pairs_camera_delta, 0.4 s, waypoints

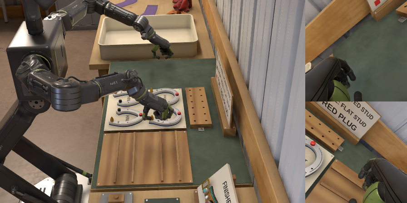R 21 74 1689, 4 84 54, 100 -4 -1, 29, tips 16 17 107, 16 77 107, 6 44 74, -10 40 66, -21 39 60. L 51 -217 2245, 3 85 53, -100 3 1, 13, tips 17 -27 106, 17 -67 108, 6 -43 74, -10 -40 66, -21 -39 59. Base. Camera 1076, -4 -84 -54

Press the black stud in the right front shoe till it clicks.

done
